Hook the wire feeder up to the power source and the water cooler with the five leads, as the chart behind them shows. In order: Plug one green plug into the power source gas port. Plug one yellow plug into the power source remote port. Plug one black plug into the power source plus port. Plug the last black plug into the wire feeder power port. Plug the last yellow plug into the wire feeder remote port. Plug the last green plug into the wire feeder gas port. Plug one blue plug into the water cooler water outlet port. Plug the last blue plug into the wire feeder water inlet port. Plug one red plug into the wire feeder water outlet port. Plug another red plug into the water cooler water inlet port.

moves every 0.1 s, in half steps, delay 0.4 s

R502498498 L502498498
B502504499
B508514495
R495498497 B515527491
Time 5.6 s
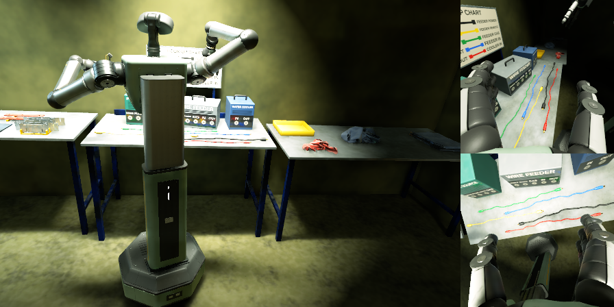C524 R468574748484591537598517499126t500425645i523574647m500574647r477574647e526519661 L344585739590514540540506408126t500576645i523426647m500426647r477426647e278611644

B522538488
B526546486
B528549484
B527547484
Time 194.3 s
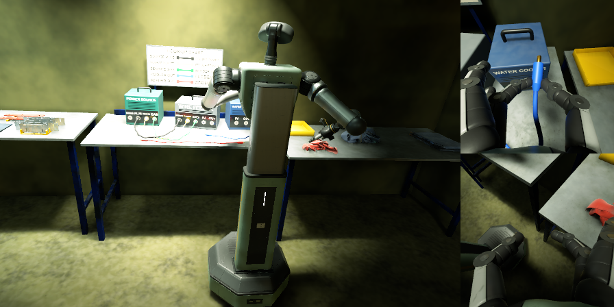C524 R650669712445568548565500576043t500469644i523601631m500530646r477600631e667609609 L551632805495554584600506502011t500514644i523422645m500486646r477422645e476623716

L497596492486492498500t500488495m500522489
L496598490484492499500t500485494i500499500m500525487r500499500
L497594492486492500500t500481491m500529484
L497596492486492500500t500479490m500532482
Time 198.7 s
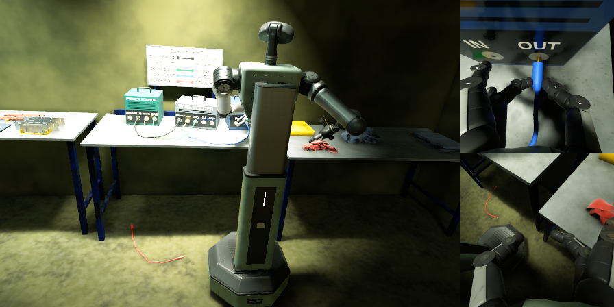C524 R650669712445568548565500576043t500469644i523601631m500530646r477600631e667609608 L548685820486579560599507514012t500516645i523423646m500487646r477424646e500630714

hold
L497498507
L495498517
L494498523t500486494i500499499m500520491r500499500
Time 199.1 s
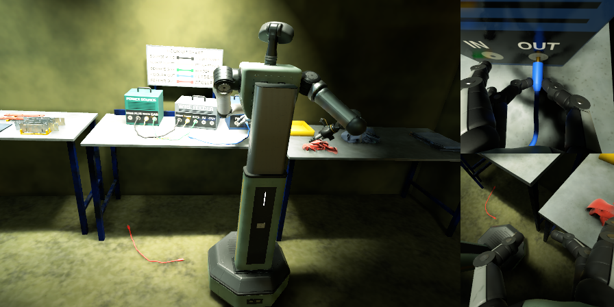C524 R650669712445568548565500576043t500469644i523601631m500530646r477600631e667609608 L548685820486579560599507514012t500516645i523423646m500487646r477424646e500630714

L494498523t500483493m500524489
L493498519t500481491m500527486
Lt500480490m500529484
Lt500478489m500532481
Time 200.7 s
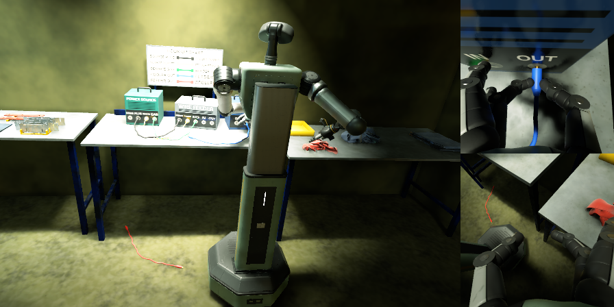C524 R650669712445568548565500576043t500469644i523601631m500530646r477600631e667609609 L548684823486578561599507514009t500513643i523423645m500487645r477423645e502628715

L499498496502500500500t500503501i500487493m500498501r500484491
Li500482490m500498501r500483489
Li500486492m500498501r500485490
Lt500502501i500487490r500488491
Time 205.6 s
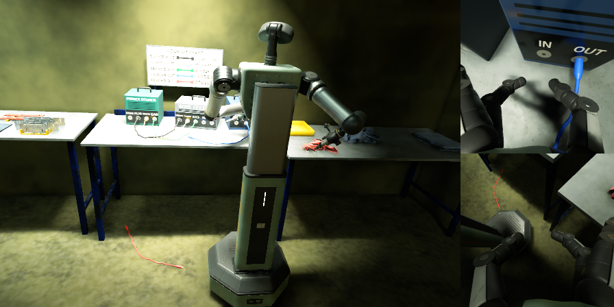C524 R653671688445574538557500582043t500469644i523601631m500530646r477600631e658604599 L527675808475574563595507530036t500528645i523397629m500474646r477397629e479635706

L407498465502482500500
L405500463502482500500
L405500463500482502500
L405500463500482502500
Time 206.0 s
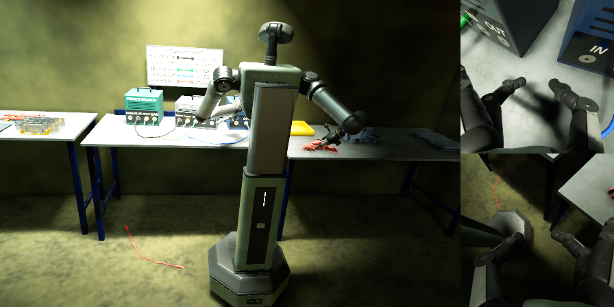C524 R653671688445574538557500582043t500469644i523601631m500530646r477600631e658604599 L504675799465573559589507544036t500528645i523397629m500474646r477397629e463636697

L407498465502482500500
L405498465502482500500
L407498465500482502500
L409498465500482502500
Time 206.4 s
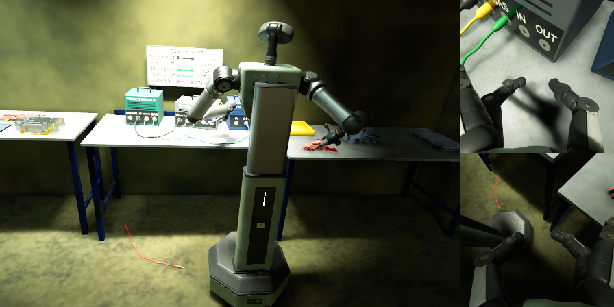C524 R653671688445574538557500582043t500469644i523601631m500530646r477600631e658604599 L483675792458573554583507556036t500528645i523397629m500474646r477397629e452635688

L433500475500486500500
L472500489
hold
L502498500500500502500
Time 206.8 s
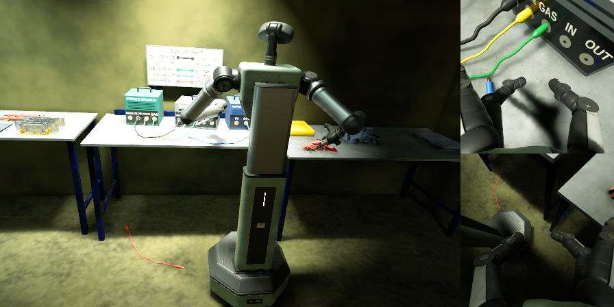C524 R653671688445574538557500582043t500469644i523601631m500530646r477600631e658604599 L463675784451572549575506566036t500528645i523397629m500474646r477397629e445634678

L500498498
hold
hold
B499495507
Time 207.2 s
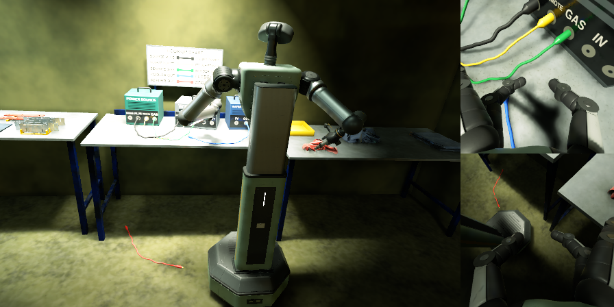C524 R653671688445574538557500582043t500469644i523601631m500530646r477600631e658604599 L457675782449572547572506569036t500528645i523397629m500474646r477397629e444634677

B498483522
B497468539
B496457553
B496453559
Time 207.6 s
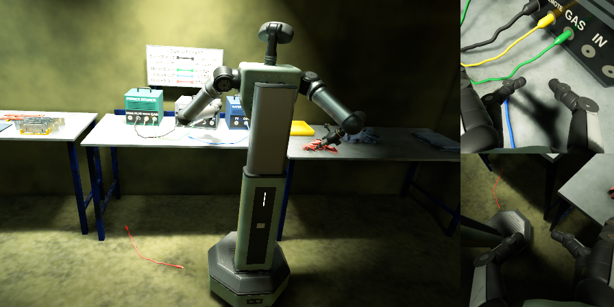C524 R653671688445574538557500582043t500469644i523601631m500530646r477600631e659604599 L456675782448572547572507569036t500528645i523397629m500474646r477397629e444634676

B496453559
B496461549
B497473535
B499489516
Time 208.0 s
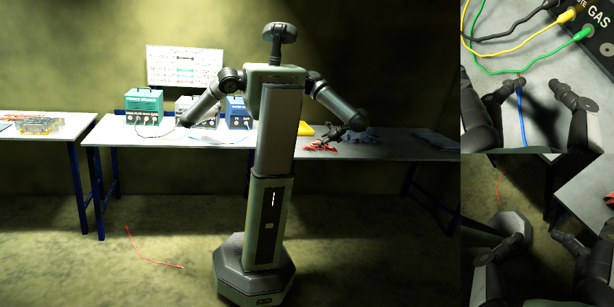C524 R660671701441574531546500589043t500469644i523601631m500530646r477600631e681604616 L453675768443572539562506578036t500528645i523397629m500474646r477397629e457634660

R489494496502500498500
hold
hold
hold
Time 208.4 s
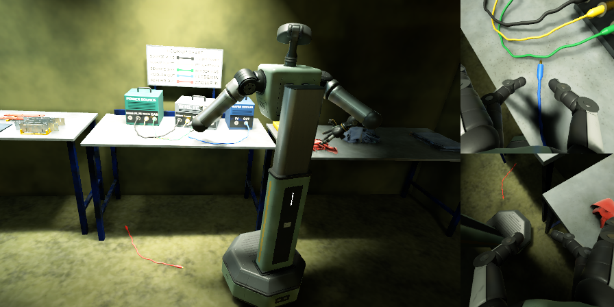C524 R668672715436574523534501594043t500469644i523601631m500530646r477600631e695604629 L454674755438572532552507585036t500528645i523397629m500474646r477397629e468635649

hold
hold
hold
hold
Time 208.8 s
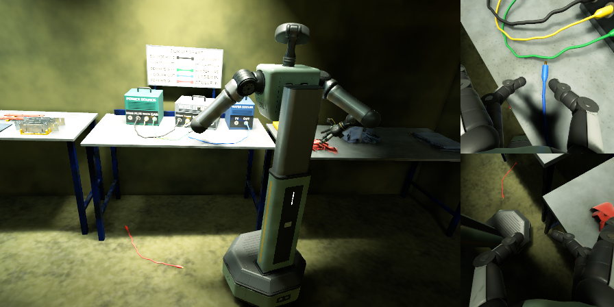C524 R666671714437574523534500594043t500469644i523601631m500530646r477600631e695604629 L452675754438572532551506585036t500528645i523397629m500474646r477397629e467634649

L488530514503502493500
L478562528504504487500
L477576530503504483500
L478572528504504485500
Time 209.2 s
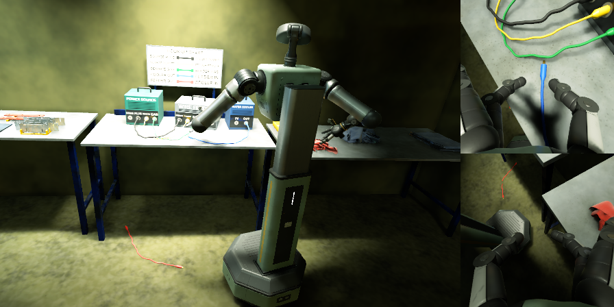C524 R667671715437574523534500594043t500469644i523601631m500530646r477600631e695604629 L453675755438572532551507585036t500528645i523397629m500474646r477397629e468634650

L486562514503504491500
L494546503
L497532496e500500500
L499522496
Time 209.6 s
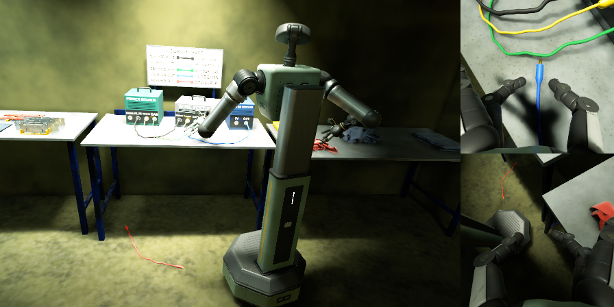C524 R667671715437574523534500594043t500469644i523601631m500530646r477600631e695604629 L449688760446577534554500584036t500528645i523397629m500474646r477397629e483645651

L500510498
hold
hold
L500500498t500499500
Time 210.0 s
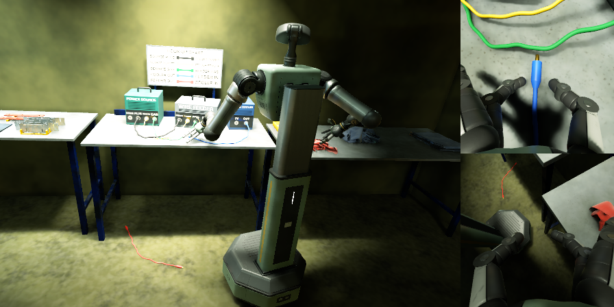C524 R667671715437574523534500594043t500469644i523601631m500530646r477600631e695604629 L447697762448578536555498584036t500528645i523397629m500474646r477397629e485646652

L500498498t500496500m500504500
hold
Lt500496500m500504500
L502502498t500496500m500504500
Lt500496500m500504500
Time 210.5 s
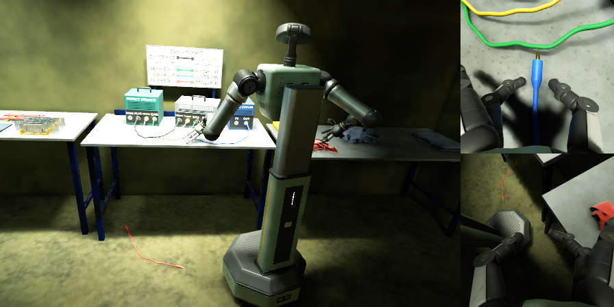C524 R667671715437574523534500594043t500469644i523601631m500530646r477600631e695604629 L447698762448578536555498584036t500527645i523397629m500474646r477397629e485646652

L500504498t500496500m500504500
Lt500496500m500504500
Lt500496500m500504500
Lt500496500m500504500
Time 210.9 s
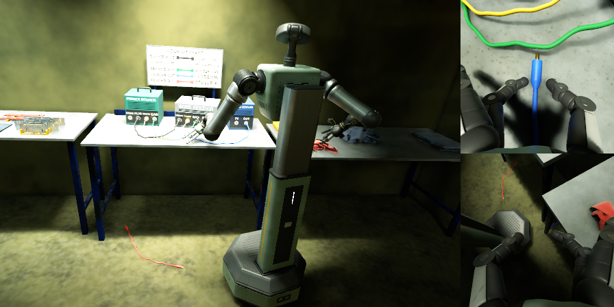C524 R667671715437574523534500594043t500469644i523601631m500530646r477600631e695604629 L448698762448578536555498584025t500522645i523397629m500480646r477397629e485646652

Lt500496500m500504500
Lt500496500m500504500
Lt500495500m500504500
L501504494m500505500
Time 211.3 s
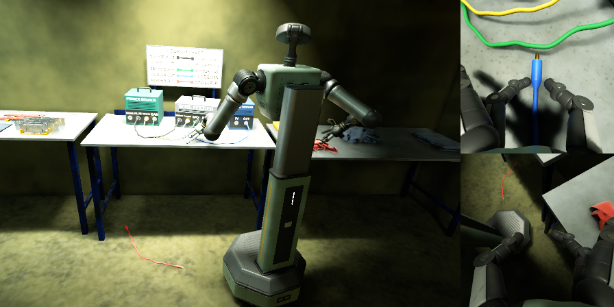C524 R667671715437574523534500594043t500469644i523601631m500530646r477600631e695604629 L448698762448578536555497584018t500520645i523397629m500484646r477397629e485646652

L508502488t500499500m500501500
L517496483t500490496i500502502m500516493r500503503
L516482485t500480490i500505504m500530482r500506505
L509466492t500477488i500506505m500534479r500506505
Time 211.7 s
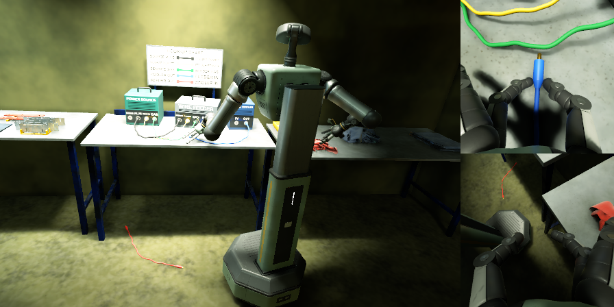C524 R667671715437574523534500594043t500469644i523601631m500530646r477600631e695604629 L448698762448577536555497584014t500517645i523397629m500486647r477397629e485646652

L504450497t500483492i500506505m500524487r500506505
L502444498t500489496i500506505m500516493r500506505
L498460498i500506505r500506505
L498486498i500507505r500507505
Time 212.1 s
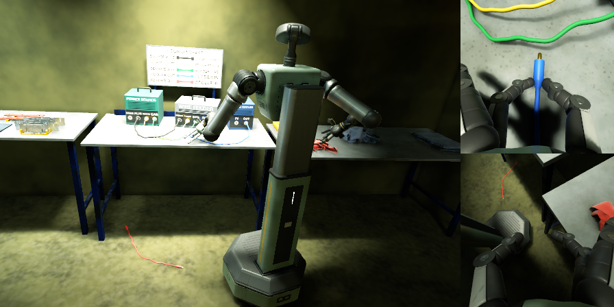C524 R666671715437574523534500594043t500469644i523601631m500530646r477600631e695604629 L451694760448578536555498584009t500515644i523401633m500489645r477402633e484646649

Lt500489495
hold
Li500503502r500502501
hold
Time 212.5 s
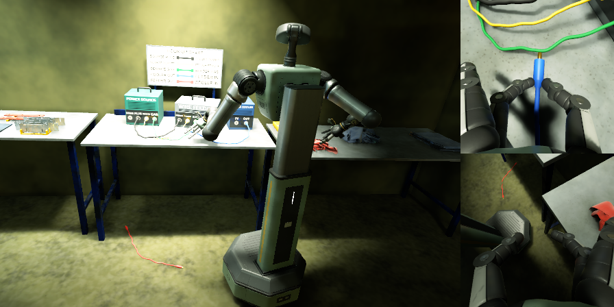C524 R667671715437574523534500594043t500469644i523601631m500530646r477600631e695604629 L451686759448578536555498584010t500516645i523408638m500489646r477408638e483645649

L503486506498508502500r500502501
R499500494 L505464519497522505500r500503502
R499500492 L507452529495532507500
L510452533493536509500t500487494m500519491r500503502
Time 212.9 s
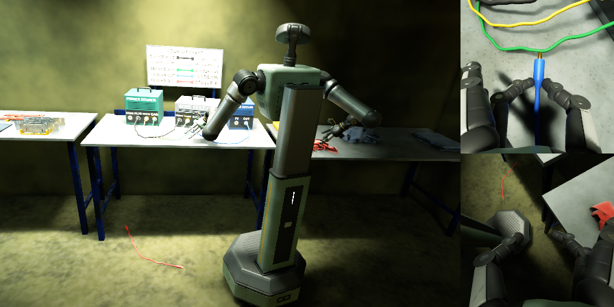C524 R667671715437574523534500594043t500469644i523601631m500530646r477600631e695604629 L451687760448578536555498584010t500516644i523412640m500489646r477412640e483645649

L510460535493534509500r500501500
L508472535493534509500e510502521
L510486535493536509500t500488495m500517492e512502520
R500498498 L508492535495536509500m500519491r500503501e514502522
